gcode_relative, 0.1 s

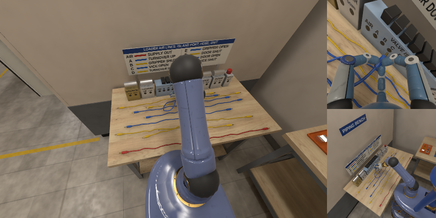R 620 -75 93, 76 27 -59, 34 -94 2, 9, tips 0 -14 133, 8 4 130, -12 7 133. Base. Head -12 52. Camera 14 135 711, 60 -13 -79, -21 -98 0

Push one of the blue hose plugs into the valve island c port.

G91 G1 X4.3 Y-1.3 Z-8.9 A-0.1 B1.2 C-0.2 S0.0
